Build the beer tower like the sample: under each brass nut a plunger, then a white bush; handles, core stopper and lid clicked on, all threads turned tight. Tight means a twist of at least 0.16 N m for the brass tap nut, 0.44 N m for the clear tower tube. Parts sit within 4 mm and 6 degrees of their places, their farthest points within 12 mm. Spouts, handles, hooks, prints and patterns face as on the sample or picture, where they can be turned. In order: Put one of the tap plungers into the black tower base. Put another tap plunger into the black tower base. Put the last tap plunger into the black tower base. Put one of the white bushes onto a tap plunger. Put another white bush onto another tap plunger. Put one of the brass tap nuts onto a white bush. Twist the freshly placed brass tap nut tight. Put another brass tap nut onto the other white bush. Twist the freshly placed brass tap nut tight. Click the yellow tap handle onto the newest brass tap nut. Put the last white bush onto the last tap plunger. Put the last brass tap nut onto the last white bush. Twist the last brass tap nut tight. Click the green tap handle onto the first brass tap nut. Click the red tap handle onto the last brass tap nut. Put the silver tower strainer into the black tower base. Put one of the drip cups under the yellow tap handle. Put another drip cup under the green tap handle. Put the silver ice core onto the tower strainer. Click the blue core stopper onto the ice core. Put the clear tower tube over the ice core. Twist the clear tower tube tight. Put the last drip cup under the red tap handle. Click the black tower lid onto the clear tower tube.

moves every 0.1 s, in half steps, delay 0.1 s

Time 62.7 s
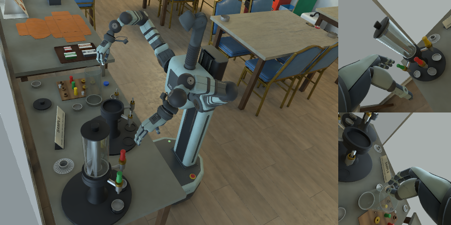C541 R443715581500600500446500416008t513530604i520549605m505551605r492536547e483677660 L511698436500600500585500553080t513510603i518411604m503411605r489410602e589664481

R566486409500476500500
R564490409500478498500
R564494409498478498500
R564498409498478500500
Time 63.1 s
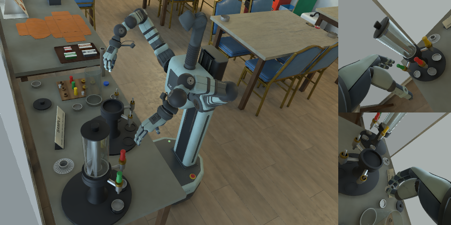C541 R456713562500600501461501408008t513530604i520549605m505551605r492536547e482670648 L511698436500600500585500553080t513510603i518411604m503411605r489410602e589664481

R564500409498480500500
R564502409500480500500t498507498r500501500e493484421
R566506409500480500500e495486419
R564512411498480500500e503486418
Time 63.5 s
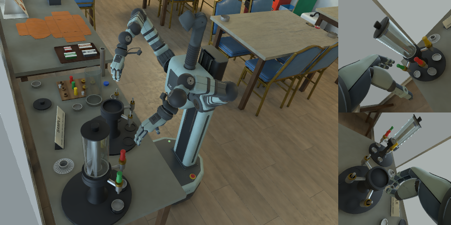C541 R469713542500600501475501403008t513530604i520549605m505551605r492536547e481665632 L511698436500600500585500553080t513510603i518411604m503411605r489410602e589664481

R564516411498480500500
R561524413498480500500t499508498
R559530417498480500500i499498499m500494497
R550544428500482500500t499509497
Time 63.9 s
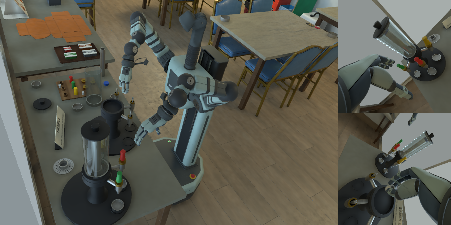C541 R482717523500600500490500401008t513530604i520549605m505551605r492537547e482664615 L512698436500600500585500553080t513510603i518411604m503411605r489410602e589664481

R539552445500486500500m500493497
R523550470498492500500
R509540491498496500500t499507498i500499500m500494498
R502522502t499506498
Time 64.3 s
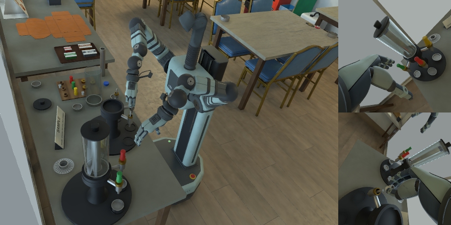C541 R488728512500600500498500400007t513530604i519549604m505551605r492537547e481667605 L512698435500600500585500553080t513510603i518411604m503411605r489410602e589664481

R502506504
Ri500499500
hold
hold
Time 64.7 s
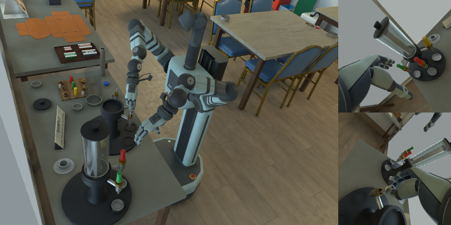C541 R489730512500600500499500400008t512530604i520549605m505551605r492537547e481667605 L512698436500600500585500553080t513510603i518411604m503411605r489410602e589664481

hold
R498500506
hold
hold
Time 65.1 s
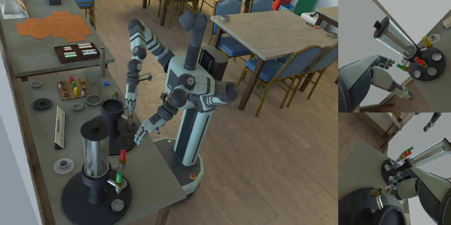C541 R488730512500600500498500400008t513530604i520549605m505551605r492537547e481667605 L511698436500600500585500553080t513510603i518411604m503411605r489410602e589664481

hold
R500502504492500497500
R498504506486500497500
R498508506
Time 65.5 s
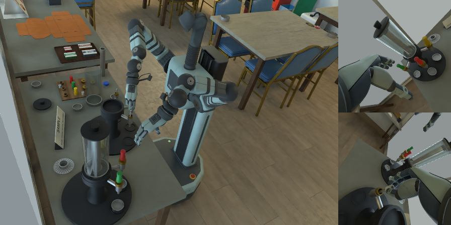C541 R488730512501600497499497400008t513530604i520549605m505551605r492537547e479669608 L512698435500600500585500553080t513510603i518411604m503411605r489410602e589664481

R500508504
R502508502
R502506502
R500506502e490510497
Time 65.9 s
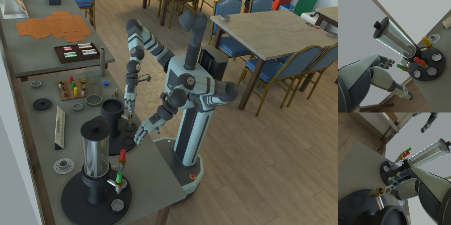C541 R488732513501600494499494400008t513530604i520549605m505551605r492537547e478669608 L511698436500600500585500553080t513510603i518411604m503411605r489410602e589664481

R500506502
hold
hold
hold
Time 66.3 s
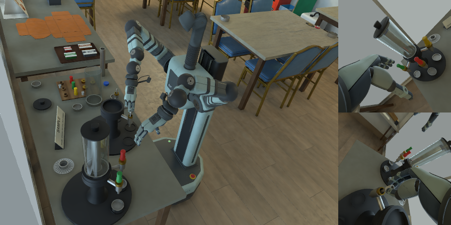C541 R488733512501600494498494400008t513530604i520549605m505551605r492537547e477671607 L511698436500600500585500553080t513510603i518411604m503411605r489410602e589664481

hold
hold
R502514504
R502528504
R502532502
